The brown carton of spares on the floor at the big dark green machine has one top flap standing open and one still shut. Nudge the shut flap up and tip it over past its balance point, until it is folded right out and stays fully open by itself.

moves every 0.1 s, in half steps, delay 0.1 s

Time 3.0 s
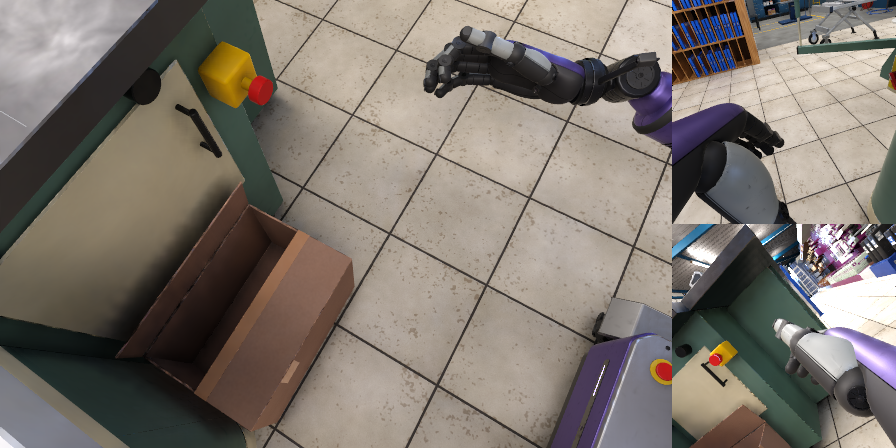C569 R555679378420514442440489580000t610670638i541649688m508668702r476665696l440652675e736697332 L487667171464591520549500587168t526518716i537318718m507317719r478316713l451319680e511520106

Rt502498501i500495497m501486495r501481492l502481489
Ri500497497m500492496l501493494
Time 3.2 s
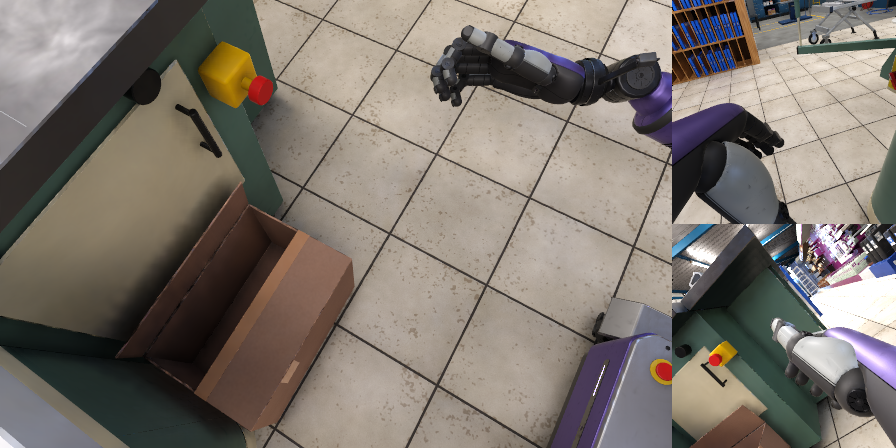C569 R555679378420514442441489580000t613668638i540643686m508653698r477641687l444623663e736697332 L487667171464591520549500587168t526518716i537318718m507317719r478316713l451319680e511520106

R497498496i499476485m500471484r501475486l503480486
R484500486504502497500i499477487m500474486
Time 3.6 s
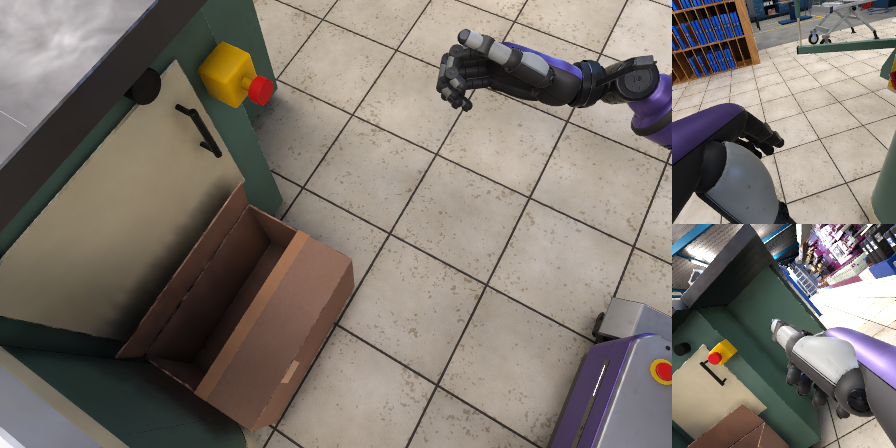C569 R552680376420516443441488580000t613668639i539619671m509623681r478615672l447603648e735697332 L487667171464591520549500587168t526518716i537318718m507317719r478316713l451319680e511520106

R431516444520504487500t498501500i500496497m500496497r501496497l500497497e439518485
R424520435524504484500t494503500i500496497m500496496r500496497l500497497e417530462
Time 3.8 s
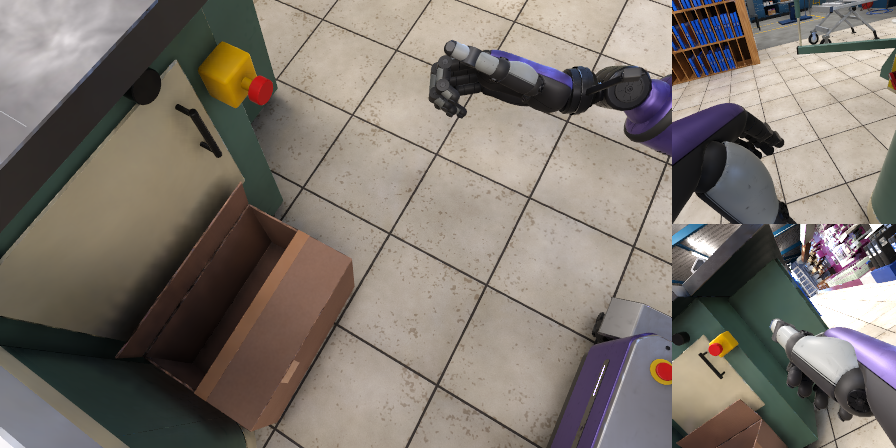C569 R545682371420523445441486580000t613668639i539615669m509619679r478611669l447600645e732697333 L487667171464591520549500587168t526518716i537318718m507317719r478316713l451319680e511520106

R419522431526504482500t492504499m500495496r500496496l500497497e403532448
R417522430528504482500t493503499i500496496m500496496r500496496l500498497e397528445
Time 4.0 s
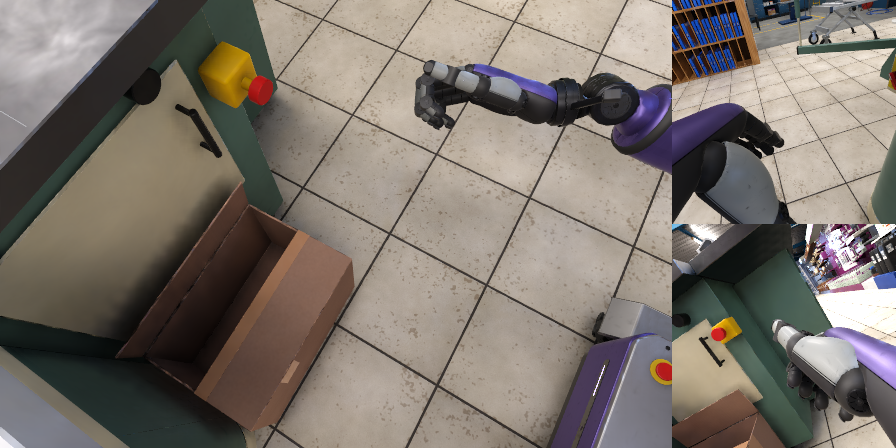C569 R537686364421533448441483579000t609670639i539612666m509616675r478607666l448597642e725700329 L487667171464591520549500587168t526518716i537318718m507317719r478316713l451319680e511520106

R415520430530502483500t505497501i500498498l500498499e395520447
R415522430532500483500e407508475
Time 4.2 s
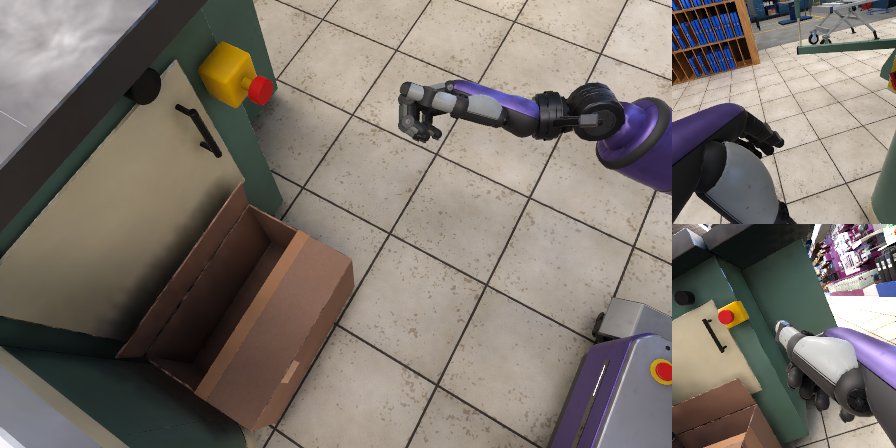C569 R528689357423543452440479577000t605671638i539610664m509613673r479605664l447596641e714703323 L487667171464591520549500587168t526518716i537318718m507317719r478316713l451319680e511520106

R415522430532498483500e424492519
R415524432530496485500e425488527
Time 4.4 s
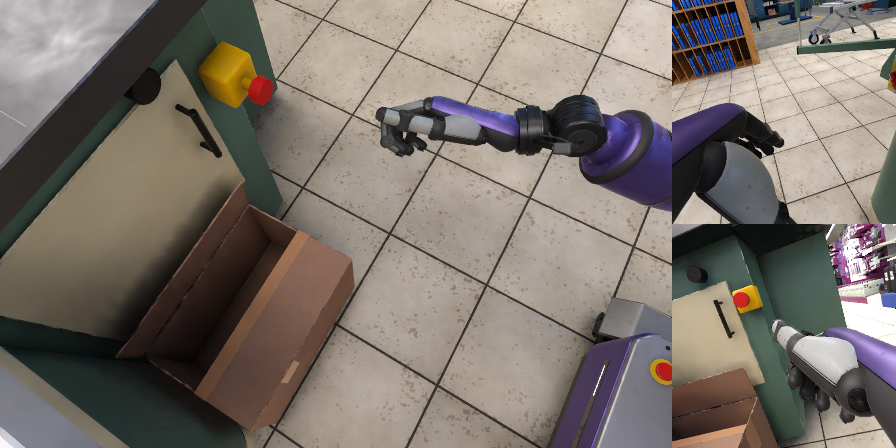C569 R519692350427553457438475574000t611668640i539609663m509613672r479604663l448595641e705704320 L487667171464591520549500587168t526518716i537318718m507317719r478316713l451319680e511520106

R415524430530494485500e422484530
R414524428530492487500e418480534
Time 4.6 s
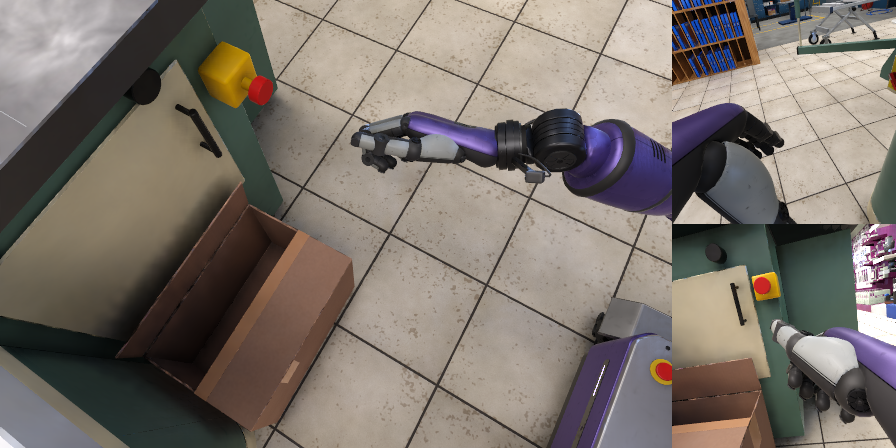C569 R510696343431562462435471570000t612668640i539609663m509613672r479604663l448595641e697703323 L487667171464591520549500587168t526518716i537318718m507317719r478316713l451319680e511520106

R415522432531490489500e419472542
R415526432529488492500e417470537
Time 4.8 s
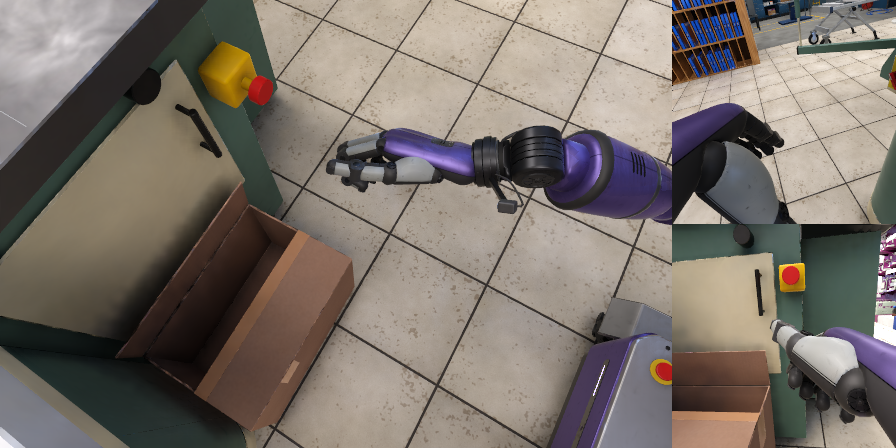C569 R500699335436570468431467564000t612668640i539609663m509613672r479604663l448595641e688701327 L487667171464591520549500587168t526518716i537318718m507317719r478316713l451319680e511520106

R415526432527486494500e417464537
R417528432526486496500e415458543
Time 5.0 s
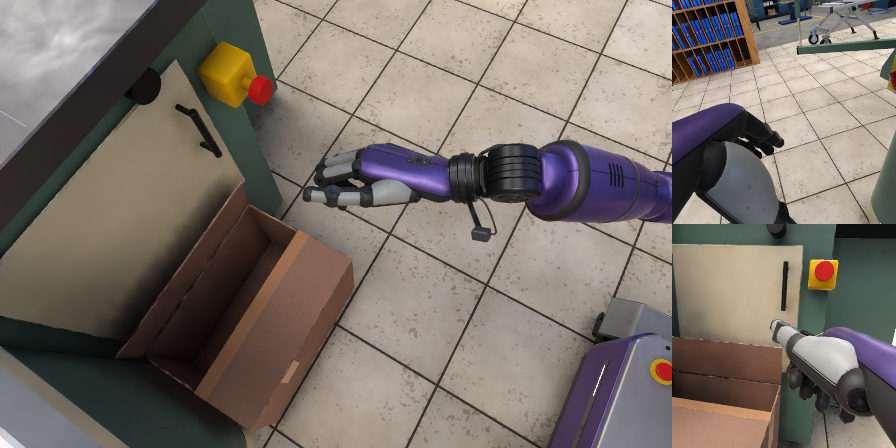C569 R491703328440575472427463557000t612668640i539609663m509613672r479604663l448595641e679698331 L487667171464591520549500587168t526518716i537318718m507317719r478316713l451319680e511520106

R418528435526486498500e416458531
R418530437524486500500e417466502
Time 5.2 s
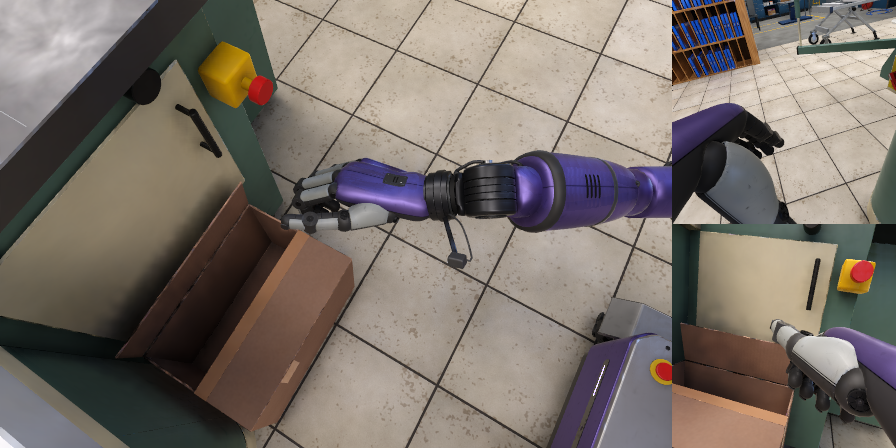C569 R482707322444580477423459549000t612668640i539609663m509613672r479604663l448595641e670693335 L487667171464591520549500587168t526518716i537318718m507317719r478316713l451319680e511520106

R418530435523486503500
R420532437521486503500
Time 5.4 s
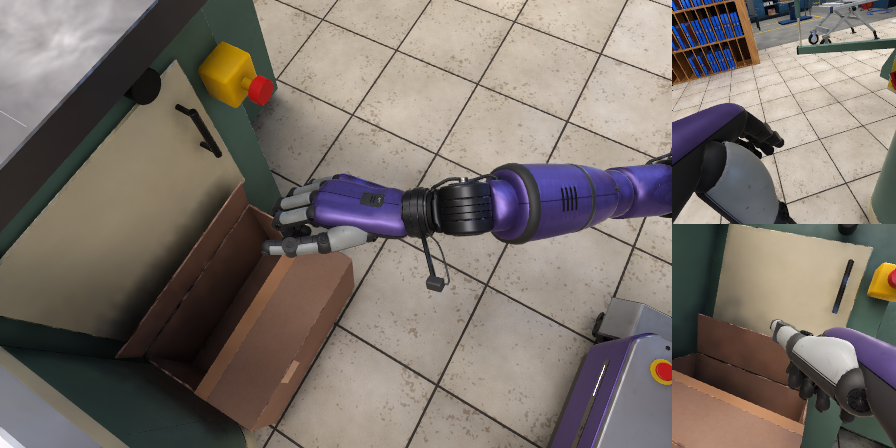C569 R473711315446582481420456540000t612668640i539609663m509613672r479604663l448595641e661689337 L487667171464591520549500587168t526518716i537318718m507317719r478316713l451319680e511520106

R422536437519486505500
R426538440517488508500
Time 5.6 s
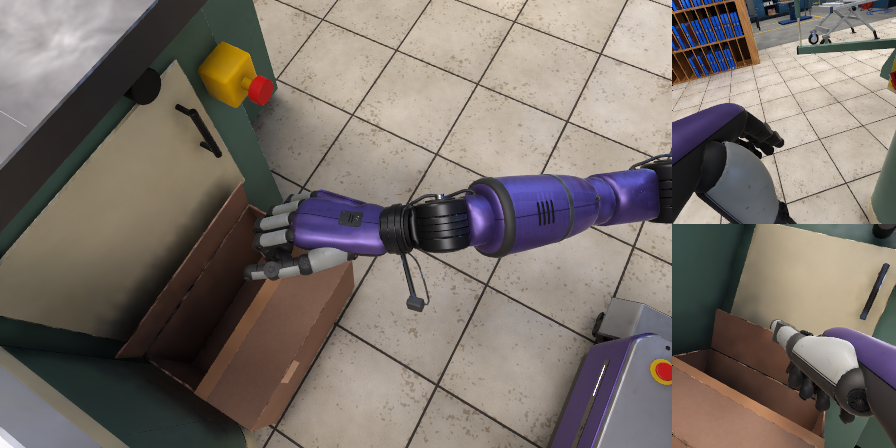C569 R464715309447584485417454532000t612668640i539609663m509613672r479604663l448595641e652686334 L487667171464591520549500587168t526518716i537318718m507317719r478316713l451319680e511520106

R435540447516490510500
R454536460511492508500
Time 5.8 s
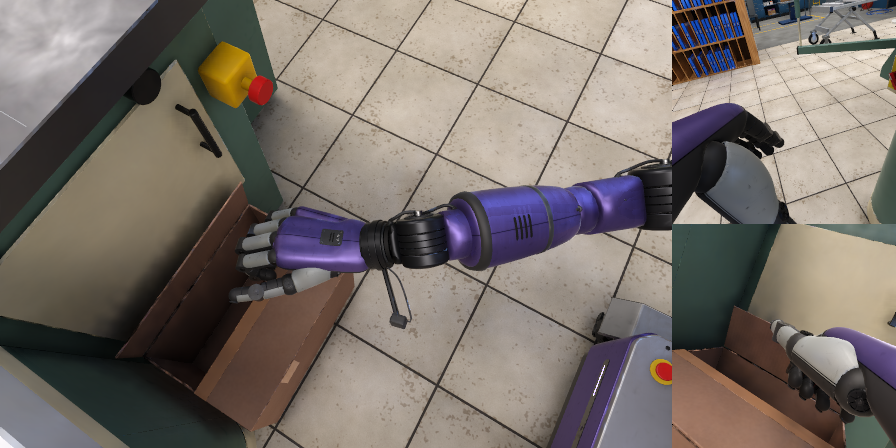C569 R456720302447584487416451524000t612668640i539609663m509613672r479604663l448595641e644683330 L487667171464591520549500587168t526518716i537318718m507317719r478316713l451319680e511520106

R472528476507496507500
R488512490
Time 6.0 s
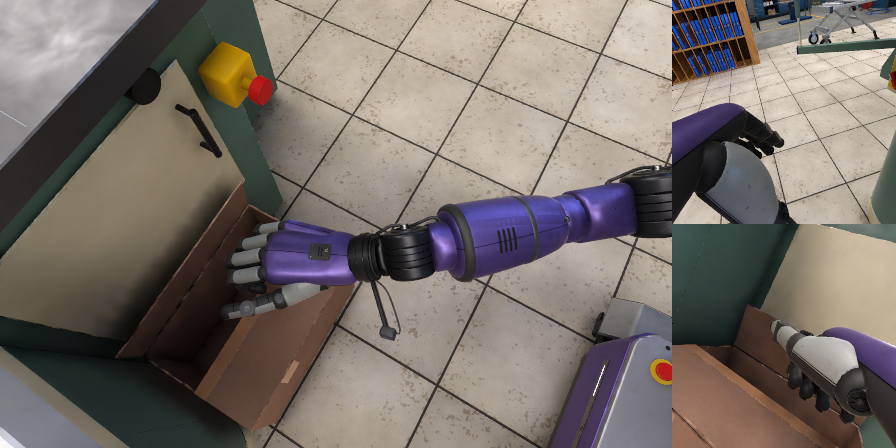C569 R451724299446584489416449519000t612667640i539609663m509613672r479604663l448595641e639681326 L487667171464591520549500587168t526518716i537318718m507317719r478316713l451319680e511520106

hold
R502498500
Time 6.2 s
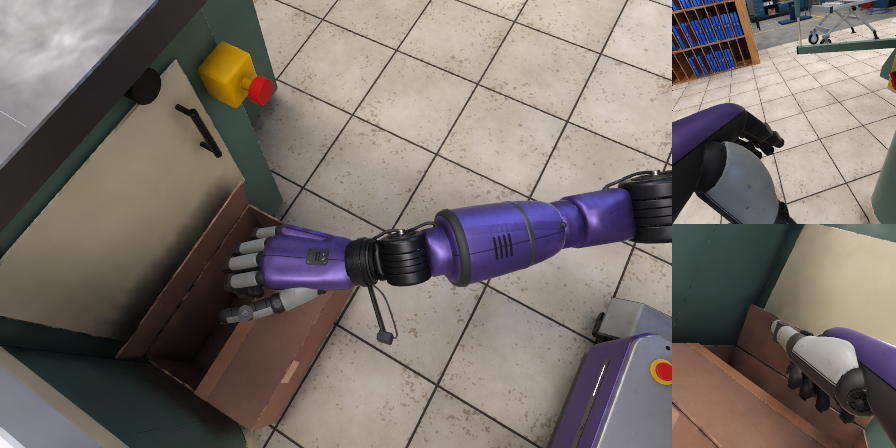C569 R450725298445583490417447519000t612667640i539609663m509613672r479604663l448595641e638681324 L487667171464591520549500587168t526518716i537318718m507317719r478316713l451319680e511520106

hold
R500500498500500502500
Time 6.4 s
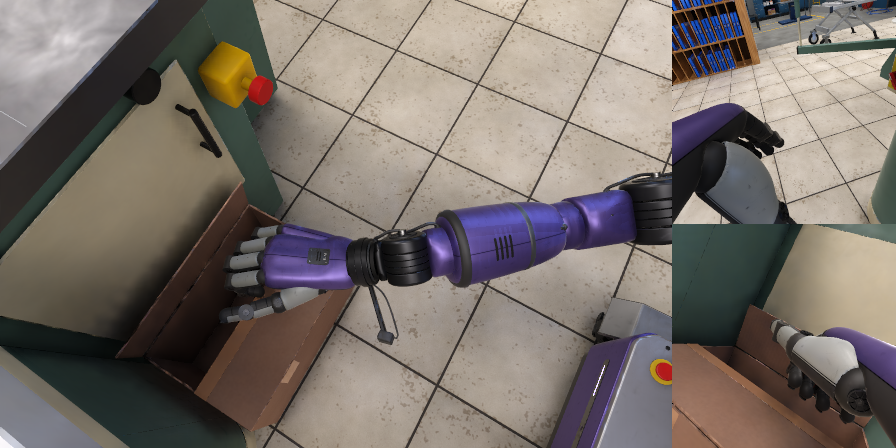C569 R450725298444583490418447519000t612667640i539609663m509613672r479604663l448595641e638682323 L487667171464591520549500587168t526518716i537318718m507317719r478316713l451319680e511520106

R500498500
R495502509500500498500e481484511
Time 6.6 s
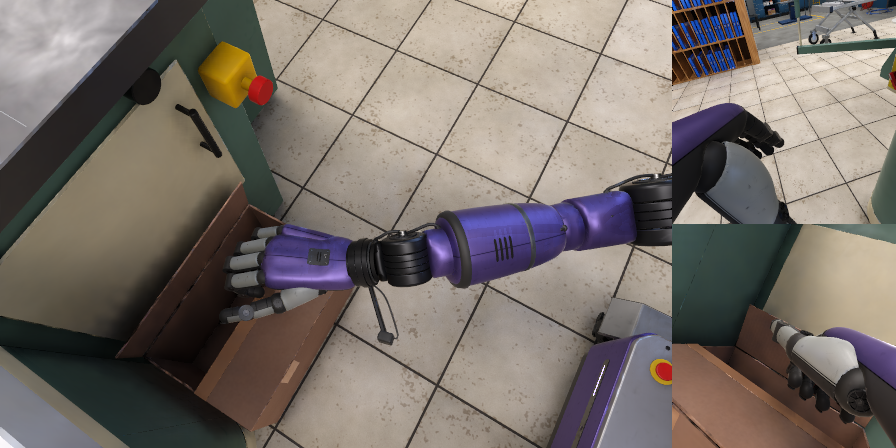C569 R450725298444582490418446519000t612667640i539609663m509613672r479604663l448595641e638682323 L487667171464591520549500587168t526518716i537318718m507317719r478316713l451319680e511520106

R485508524499500496500
R478522540499498492500
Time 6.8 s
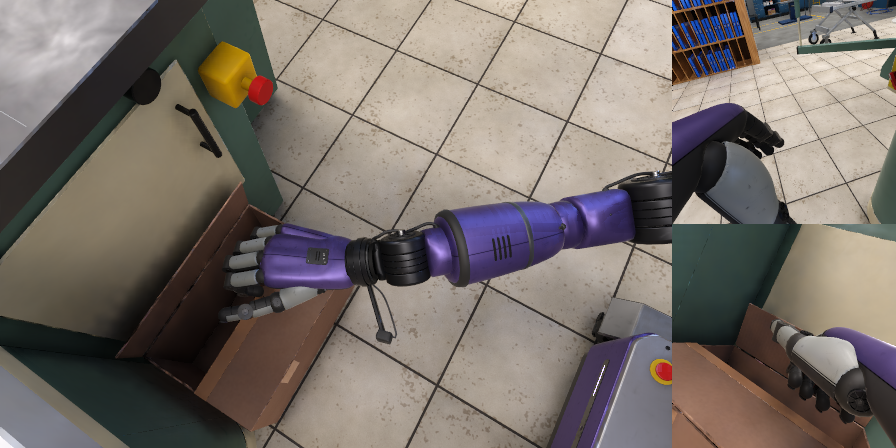C569 R449726299445583490417447520000t612667640i539609663m509613672r479604663l448595641e638681323 L487667171464591520549500587168t526518716i537318718m507317719r478316713l451319680e511520106

R475540546498498488500
R478548540498498486500
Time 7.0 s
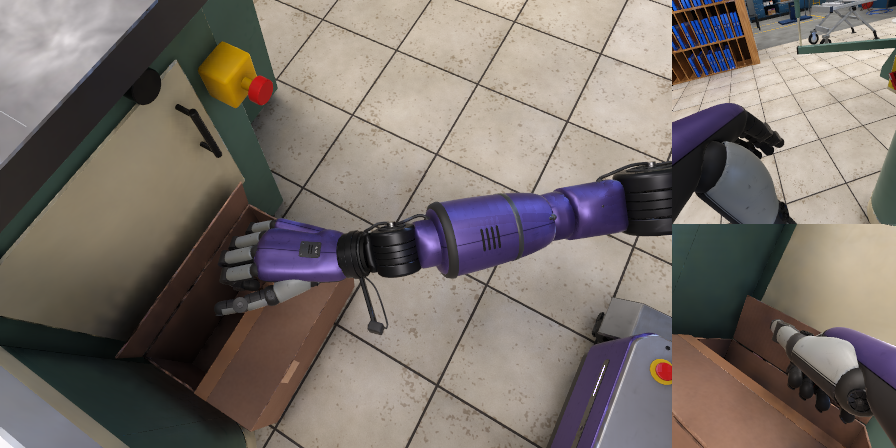C569 R446730304448585489415450519000t612667640i539609663m509613672r479604663l448595641e634677326 L487667171464591520549500587168t526518716i537318718m507317719r478316713l451319680e511520106

R489552522498498488500
R503548508501500492500
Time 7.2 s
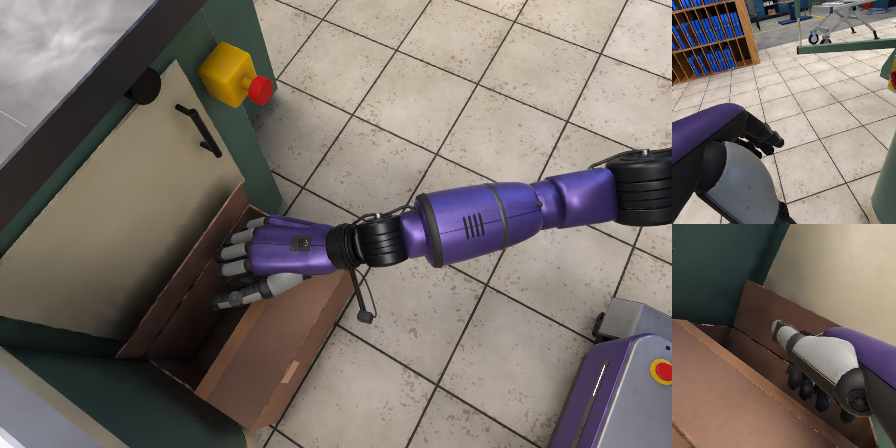C569 R444736307453587488412455518000t612667640i539609663m509613672r479604663l448595641e628671329 L487667171464591520549500587168t526518716i537318718m507317719r478316713l451319680e511520106

R514544496
R523532489500502500500 L502498500
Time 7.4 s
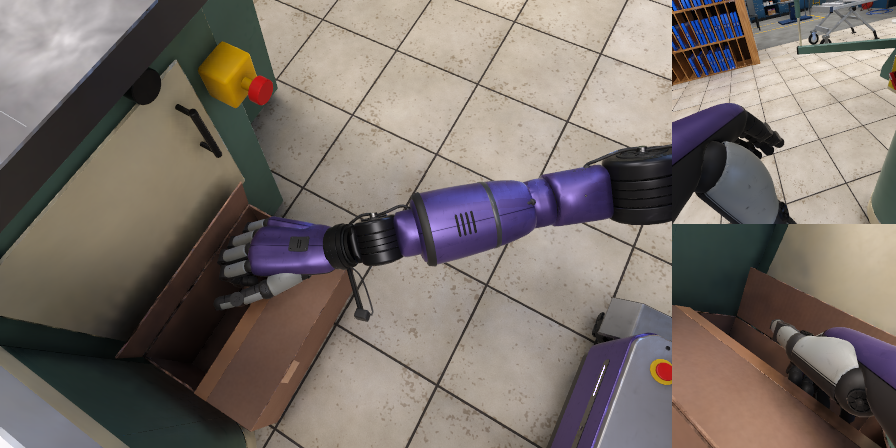C569 R445742307456589487411458518000t612667640i539609663m509613672r479604663l448595641e626669329 L487667171464591520549500587168t526518716i537318718m507317719r478316713l451319680e511520106

R530520483
R530502481
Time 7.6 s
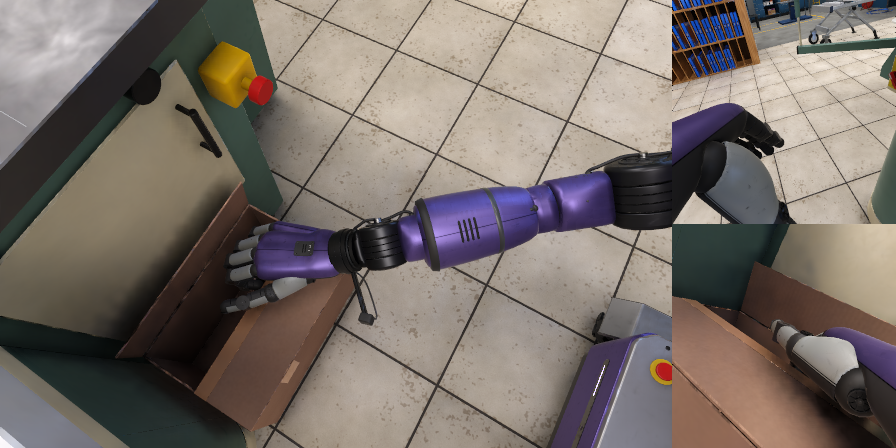C569 R447745306456589487411458518000t612667640i539609663m509613672r479604663l448595641e628671328 L487668171464591520549500587168t526518716i537318718m507317719r478316713l451319680e511520106

R525490480
R520478485e503498510
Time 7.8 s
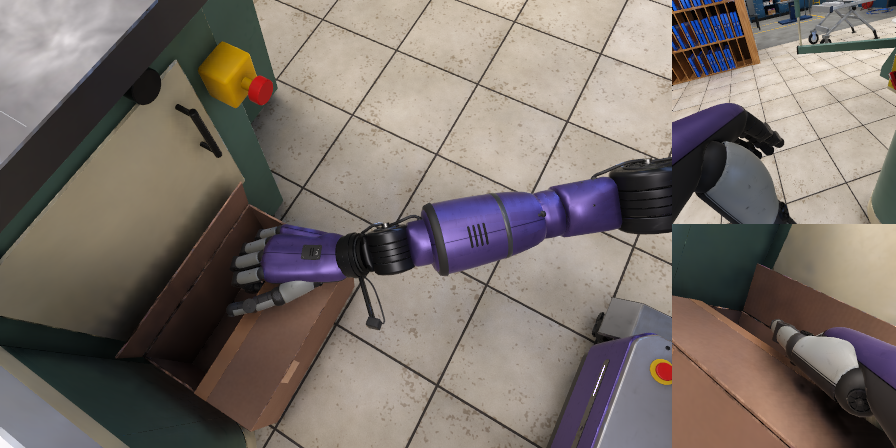C569 R450745304455588488412457519000t612667640i539609663m509613672r479604663l448595641e632675327 L487667171464591520549500587168t526518716i537318718m507317719r478316713l451319680e511520106

R511468492e494486517
R504458497e489482520
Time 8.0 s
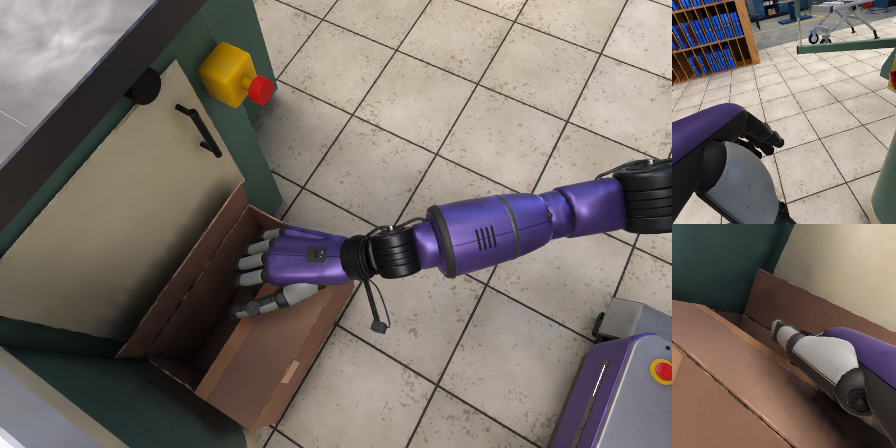C569 R452742303454588489412457519000t612667640i539609663m509613672r479604663l448595641e634677328 L487667171464591520549500587168t526518716i537318718m507317719r478316713l451319680e511520106

R505452491
R511448490
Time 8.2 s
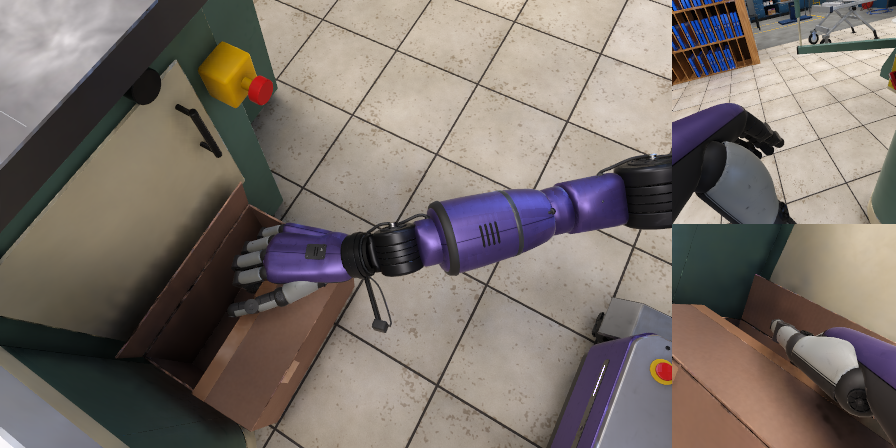C569 R452738303455588488412457519000t612667640i539609663m509613672r479604663l448595641e635676330 L487667171464591520549500587168t526518716i537318718m507317719r478316713l451319680e511520107

R516442487
R526440482
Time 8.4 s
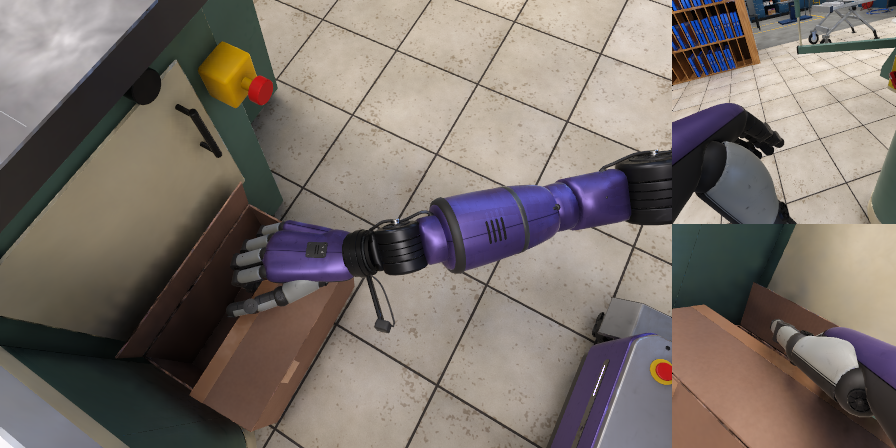C569 R454732302455588488412457519000t612667640i539609663m509613672r479604663l448595641e636676331 L487667171464591520549500587168t526518716i537318718m507317719r478316713l451319680e511520106

R533440477
R542440471
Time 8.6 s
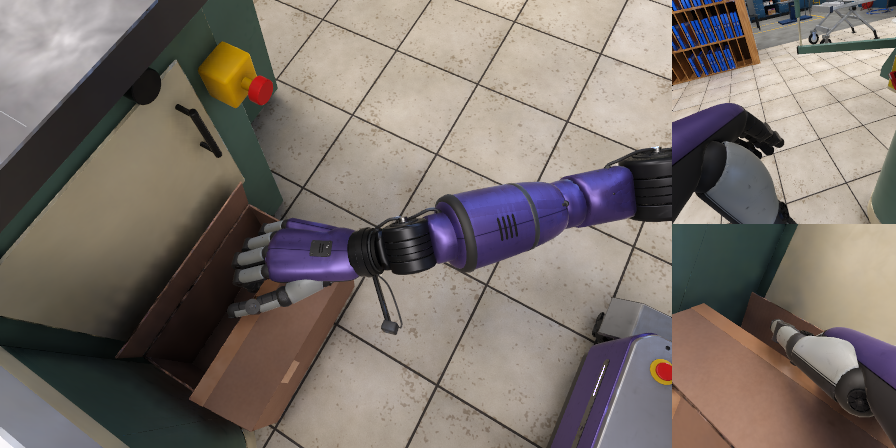C569 R457725300454588488412457519000t612667640i539609663m509613672r479604663l448595641e638677333 L487667171464591520549500587168t526518716i537318718m507317719r478316713l451319680e511520106

R549440464500496498500e520502523
R559448459e525508520
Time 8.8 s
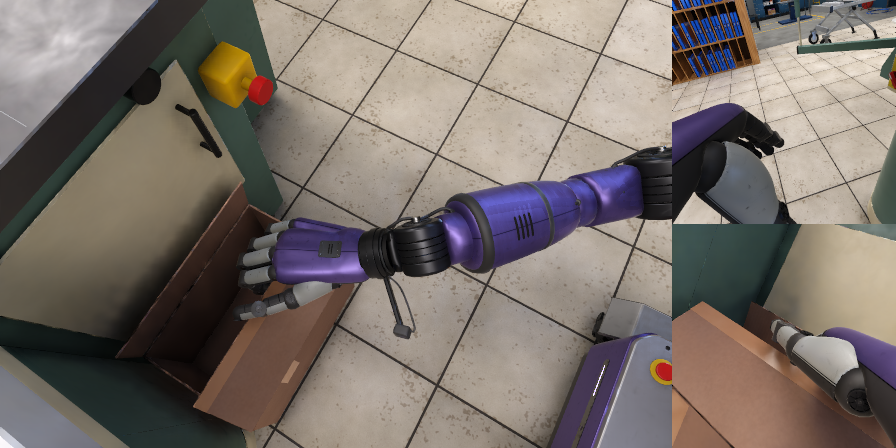C569 R462719297454588488412457519000t612667640i539609663m509613672r479604663l448595641e641679335 L487667171464591520549500587168t526518716i537318718m507317719r478316713l451319680e511520106

R566458458500496500500e534516511
R572474451500496502500e543524502
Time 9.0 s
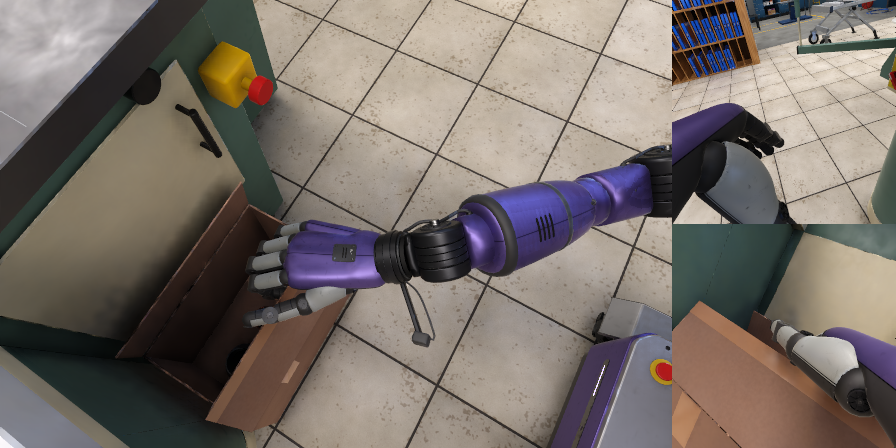C569 R468713293453588488412456519000t612667640i539609663m509613672r479604663l448595641e645681336 L487667171464591520549500587168t526518716i537318718m507317719r478316713l451319680e511520106

R573486449500496502500i500500499e548530495
R573506447501496504500e554536486
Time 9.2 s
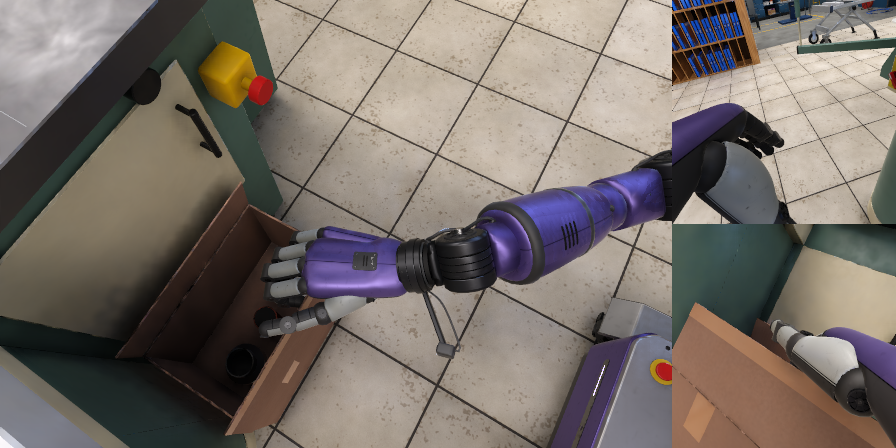C569 R476710288451586489413454519000t612667640i539609663m509613672r479604663l448595641e652684336 L487667171464591520549500587168t526518716i537318718m507317719r478316713l451319680e511520106

R573524449501498506500e564538478
R566536454501498506500e565538472
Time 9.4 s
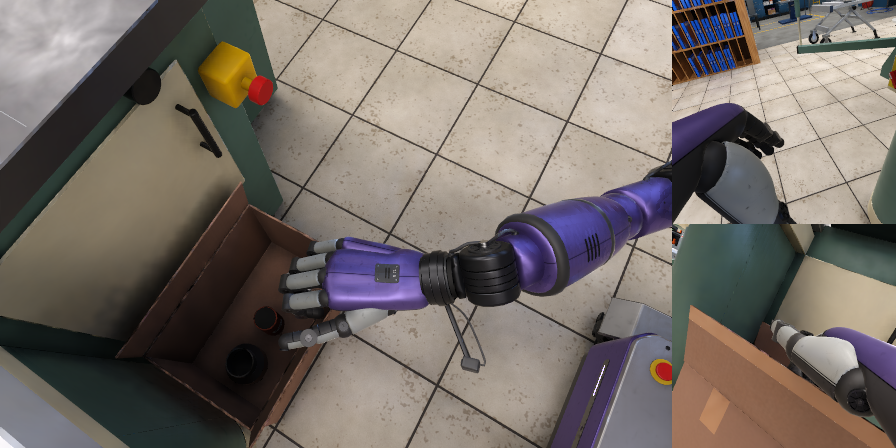C569 R484711283449585489415451518000t612667640i539609663m509613672r479604663l448595641e659689334 L487667171465591520549500587168t526518716i537318718m507317719r478316713l451319680e511520106

R559546459501498506500e562534468
R546550467501498504500
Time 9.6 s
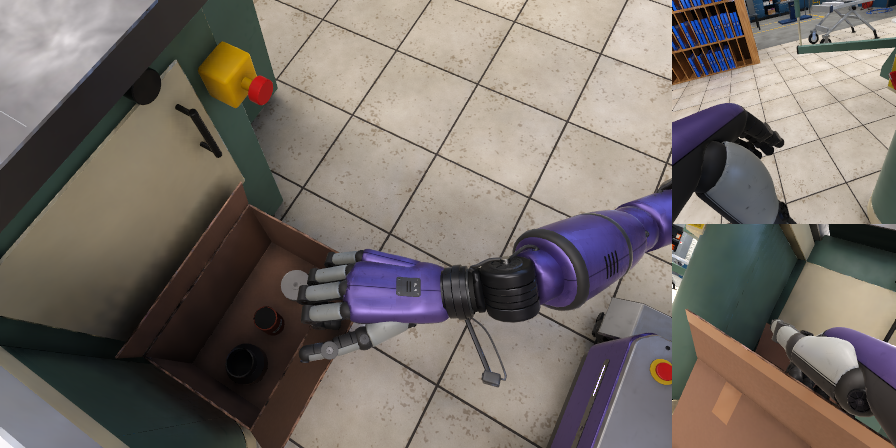C569 R491715279446583489417448518000t612667640i539609663m509613672r479604663l448595641e667694330 L487667171465591520549500587168t526518716i537318718m507317719r478316713l451319680e511520106

R533544475500498502500i500500501
R520528483500498500500
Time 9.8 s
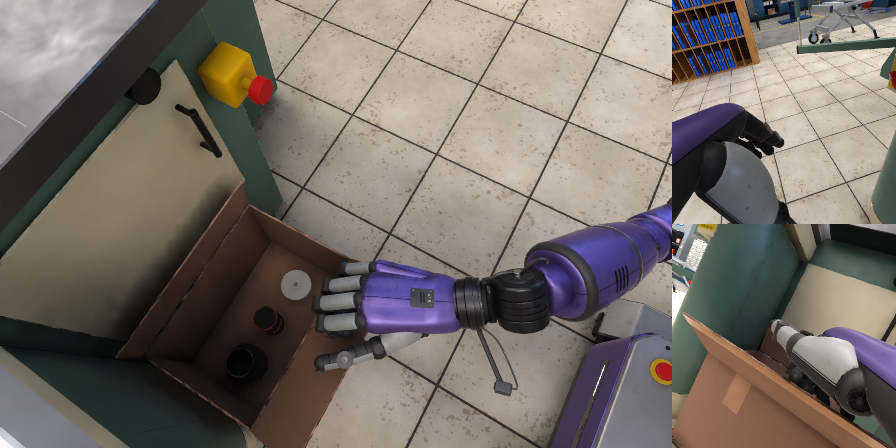C569 R495720276444582489418446518000t612667640i539609663m509613672r479604663l448595641e674698326 L487667171464591520549500587168t526518716i537318718m507317719r478316713l451319680e511520106

hold
R502500498
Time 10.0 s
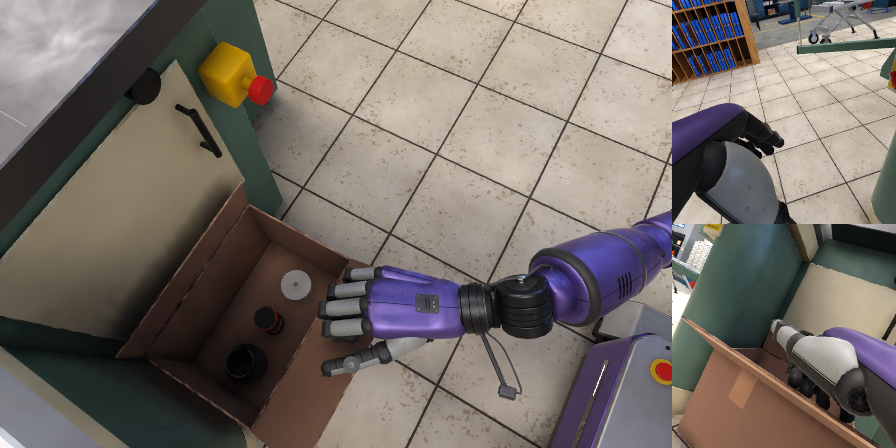C569 R497723274443582489418446518000t612667640i539609663m509613672r479604663l448595641e677700324 L487667171464591520549500587168t526518716i537318718m507317719r478316713l451319680e511520106

hold
hold
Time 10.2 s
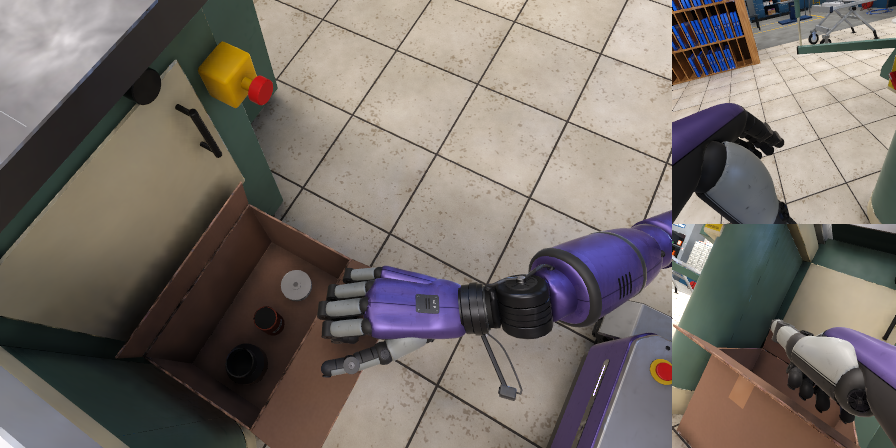C569 R497722274444582489418446518000t612667640i539609663m509613672r479604663l448595641e678699324 L487667171464591520549500587168t526518716i537318718m507317719r478316713l451319680e511520106

hold
hold
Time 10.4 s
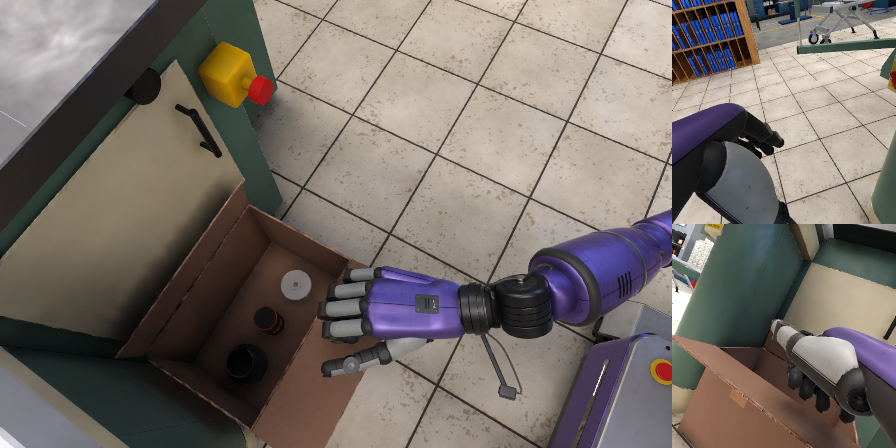C569 R497723274444582489418446517000t612667640i539609663m509613672r479604663l448595641e677699324 L487667171464591520549500587168t526518716i537318718m507317719r478316713l451319680e511520106

R504478501i501524516m500527518r499524517l498518515
R507456505m500526518r499525517
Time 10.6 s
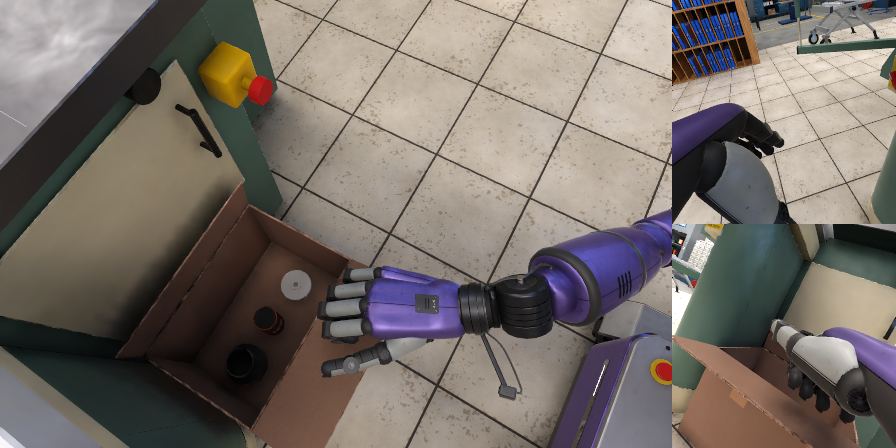C569 R497722274444582489417446517000t612667640i539610665m509614674r479605665l447596642e677699324 L487667171464591520549500587168t526518716i537318718m507317719r478316713l451319680e511520106

R518432513500502500500i501519510m500520511r499519511
R532422524502502500500i501512506m500513506r499513506l499511505e504488538
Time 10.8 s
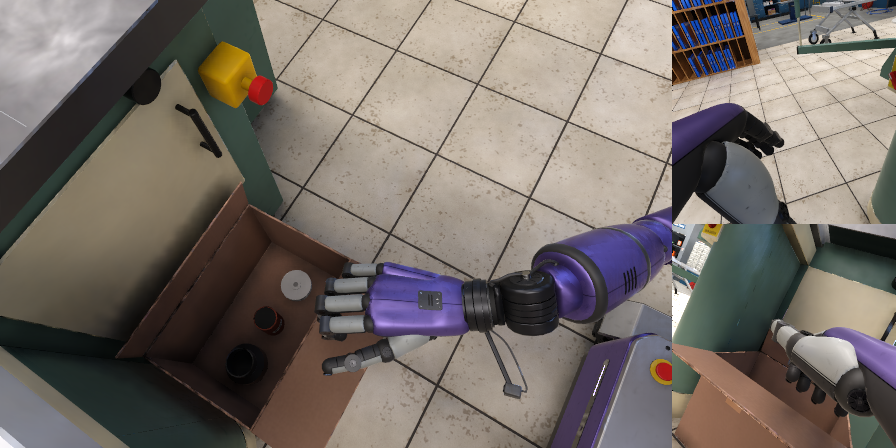C569 R498716275444582489418446518000t612667640i540632679m509637690r478627680l446611655e677699326 L487667171464591520549500587168t526518716i537318718m507317719r478316713l451319680e511520106

R548422535502504500500i500508504e517486548
R560428548504504499500l499505502
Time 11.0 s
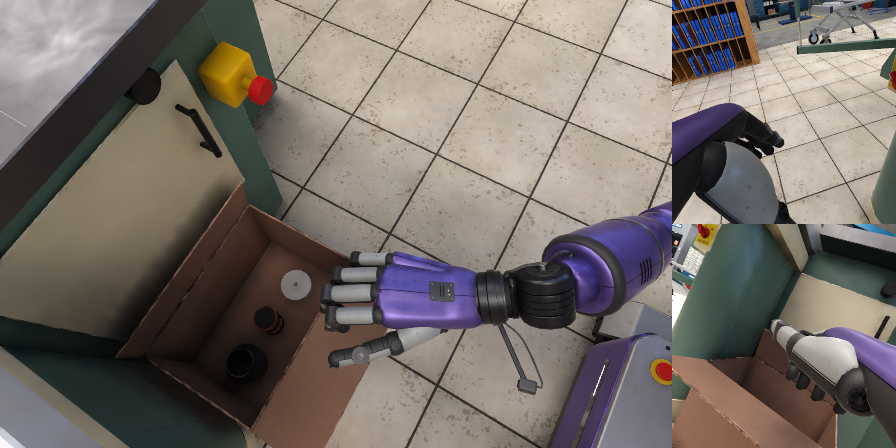C569 R502708279443582491419445519000t612667640i541638683m509644693r477634683l445617658e678698329 L487667171464591520549500587168t526518716i537318718m507317719r478316713l451319680e511520106

R569436552504504499500
R571446556504504499500
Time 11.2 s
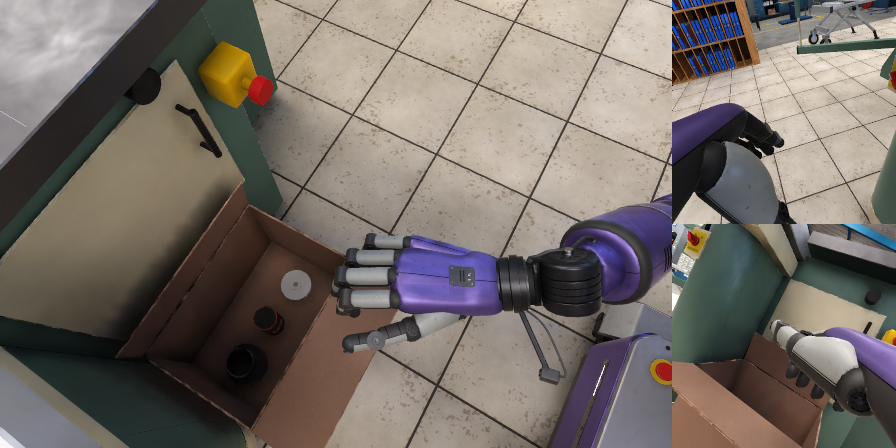C569 R509700284442581493419444520000t612667640i540641683m509647694r477637685l445620659e682697333 L487667171464591520549500587168t526518716i537318718m507317719r478316713l451319680e511520107

R573454558504504497500e549484557
R576458561504504497500e552480561
